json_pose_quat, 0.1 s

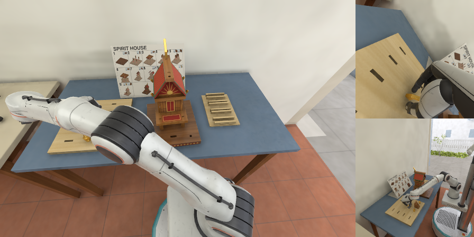R 502 545 29, -1 -35 -94, 100 0 -1, 16, tips 21 40 177, 23 92 178, 8 62 105, -15 57 94, -31 55 85. Base. Head -4 51. Camera 17 154 615, 63 -5 -78, -7 -100 0
{"arm": {"position": [0.502, 0.545, 0.029], "rotation": [0.120, 0.695, 0.697, -0.129], "gripper": 0.016, "thumb": [0.021, 0.040, 0.177], "index": [0.023, 0.092, 0.178], "middle": [0.008, 0.062, 0.105], "ring": [-0.015, 0.057, 0.094], "little": [-0.031, 0.055, 0.085]}, "base": [0.000, 0.000, 0.000], "head": [-0.069, 0.889]}

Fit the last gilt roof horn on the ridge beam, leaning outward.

{"arm": {"position": [0.501, 0.544, 0.027], "index": [0.022, 0.092, 0.178], "ring": [-0.015, 0.058, 0.094], "little": [-0.030, 0.055, 0.085]}}
